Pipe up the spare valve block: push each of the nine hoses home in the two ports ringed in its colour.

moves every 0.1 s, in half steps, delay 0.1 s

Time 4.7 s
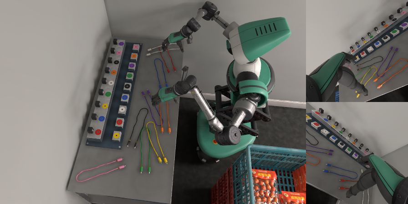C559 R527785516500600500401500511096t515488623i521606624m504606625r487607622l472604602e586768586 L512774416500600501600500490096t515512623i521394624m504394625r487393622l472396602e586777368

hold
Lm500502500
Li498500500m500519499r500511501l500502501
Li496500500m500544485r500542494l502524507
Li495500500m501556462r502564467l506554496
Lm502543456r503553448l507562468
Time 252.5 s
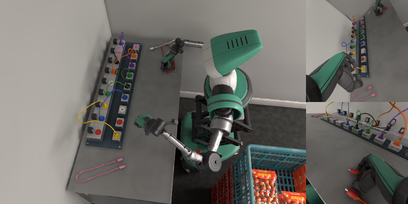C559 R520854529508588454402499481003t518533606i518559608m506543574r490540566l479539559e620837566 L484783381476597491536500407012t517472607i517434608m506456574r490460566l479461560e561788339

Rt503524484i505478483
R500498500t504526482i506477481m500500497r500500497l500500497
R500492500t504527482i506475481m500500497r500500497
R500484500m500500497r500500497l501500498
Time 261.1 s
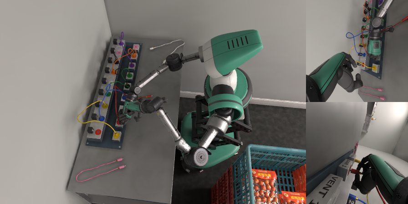C559 R438837420418545464538495408001t515536606i518559608m506545563r490543556l478541551e530812514 L467787399466589470566500425012t517472607i517434608m506456574r490460566l479461560e547790346

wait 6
Rt507525483i507473478
hold
hold
hold
hold
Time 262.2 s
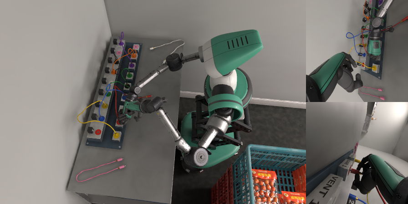C559 R438837420418545464538495408001t516536606i518559608m506545563r490543556l478541551e530812514 L467787399466589470566500425012t517472607i517434608m506456574r490460566l479461560e547790346

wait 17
Rt508525483i507474478
hold
hold
R499516503494500497500
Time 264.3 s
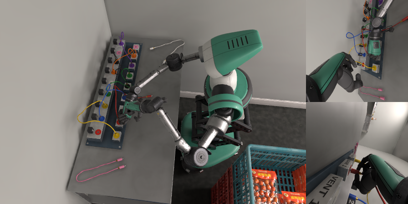C559 R438837420418545464538496408001t517536606i518558608m506545563r490543556l478541551e530812514 L467787399466589470566500425012t517472607i517434608m506456574r490460566l479461560e547790346

R500522504487500493500
R500530504486500492500
R499536503489500492500t505526481i507474480
R498540501492500493500e507518492
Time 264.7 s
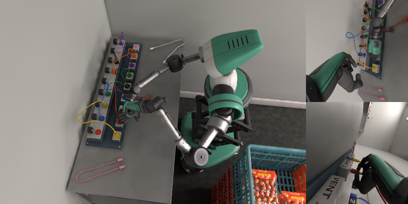C559 R438839421420544460538485409001t516536605i518559608m506545563r490543556l478541551e531816513 L468787399466589470566500425012t517472607i517434608m506456574r490460566l479461560e547790347

R497538499493500495500e506514494
R497534502495500496500e504512495
R497532504495500496500e504512495
R496530505496500497500e505510497
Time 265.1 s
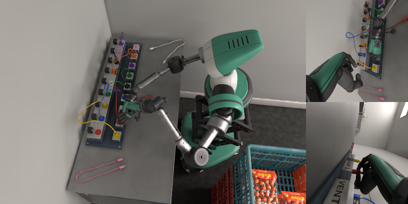C559 R438840420421543457537480409000t512537604i518559608m506545563r490543556l478541551e531817513 L468787399466589470566500425012t517472607i517434608m506456574r490460566l479461560e547790346

R496528505e503508498
R498518501510500501500i507472479e496494505
R500508500521500504500e489476513
R500500500519500505500e489474513
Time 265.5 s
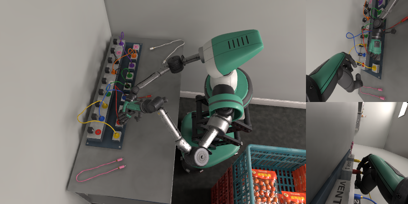C559 R438840420420544459537482409000t512537605i518559608m506545563r490543556l478541551e530814514 L468787399466589470566500425012t517472607i517434608m506456574r490460566l479461560e547790347

R501496502512498505500
R501496502
hold
hold
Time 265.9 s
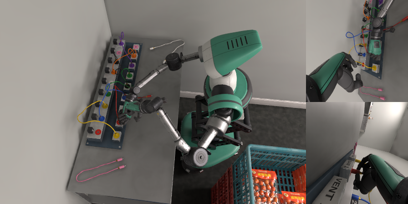C559 R438839420419545462538490408001t515536605i518559608m506545563r490543556l478541551e529812515 L467787399466589470566500425012t517472607i517434608m506456574r490460566l479461560e547790347

hold
Rt503514491i503484491
Rt499500500i500499500
Rt500499500i500501500
Rt500499500i499502500
Rt500498499i499501499
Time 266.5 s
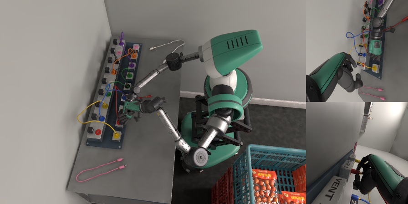C559 R438839421419545462538490408003t515535606i518561608m506545563r490543556l478541551e529812515 L467787399466589470566500425012t517472607i517434608m506456574r490460566l479461560e547790347

Rt500497500i500502500
Rt501493500i499505499m500499504r500498503l500499503
Rt501495501m500499506r500497504
Rt502497501r500498506l501498506
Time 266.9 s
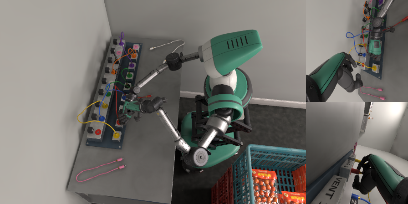C559 R438839421419545462538490408011t516529606i517566607m506544566r490541558l478541553e529812515 L467787399466589470566500425012t517472607i517434608m506456574r490460566l479461560e547790347

Ri500500501m500500506
Ri500499500m500500506r500500503l500500503
R502502499i500499500r500500502l500500502
R511490508r500500502l500500502
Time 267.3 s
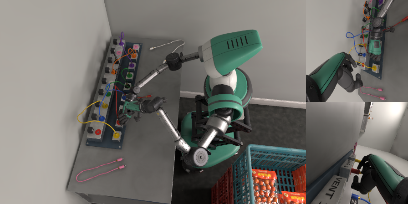C559 R439839421419545462538490408011t517528607i517566608m506544574r490541563l478540558e529812515 L467787399466589470566500425012t517472607i517434608m506456574r490460566l479461560e547790347

R528470521r500500502l501499502
R545452539r500500502e495456590
R557442553r500500502e501438605
R559438566e510434604
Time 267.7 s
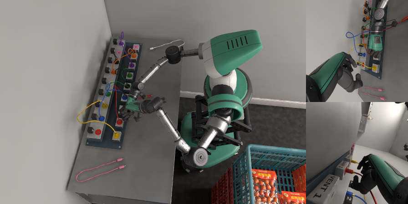C559 R447830428419545462538490408011t517529607i517566608m506544574r490540565l479539559e529804532 L467787399466589470566500425012t517472607i517434608m506456574r490460566l479461560e547790347

R558438568502500499500e519438597
R555440570e527442590
R553440571 Le503492498
R551440572502504495500
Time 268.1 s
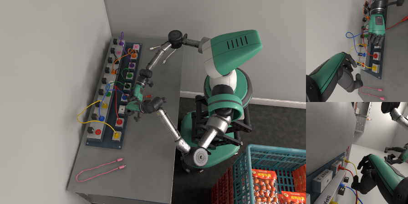C559 R459817443419545462538491408011t517529607i517566608m506544574r490540566l479539559e535791552 L467788399466589470566500425012t517472607i517434608m506456574r490460566l479461560e547790346

R551438572505512488500
R549444569508520482500
R544446563511526478500
R540450560511528475500 L503508510503502496500
